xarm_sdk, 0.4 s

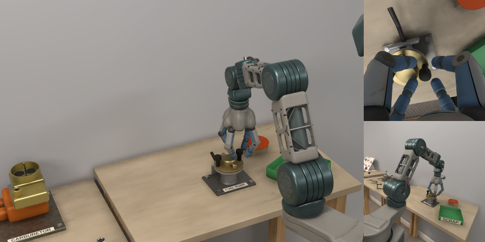R 593 -180 112, 0 0 -100, -99 -14 0, 44, tips 0 -31 157, 31 0 158, 0 31 158, -31 0 157. Base. Camera -461 1125 1142, 62 -62 -48, -72 -69 -4
arm.set_servo_cartesian([592.8, -180.1, 111.5, 179.8, 0.0, -81.8])
arm.set_gripper_position(231)
arm.move_thumb(0.0, -31.3, 157.4)
arm.move_index(31.2, 0.0, 157.5)
arm.move_middle(0.0, 31.2, 157.5)
arm.move_ring(-31.1, 0.0, 157.5)
base.move(0.0, 0.0, 0.0)

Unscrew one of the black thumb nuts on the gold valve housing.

arm.set_servo_cartesian([592.2, -180.0, 111.4, 179.8, 0.0, -81.8])
arm.set_gripper_position(179)
arm.move_thumb(0.0, -26.3, 157.4)
arm.move_index(26.2, 0.0, 157.5)
arm.move_middle(0.0, 26.2, 157.5)
arm.move_ring(-26.1, 0.0, 157.5)
base.move(0.1, 0.0, 0.0)
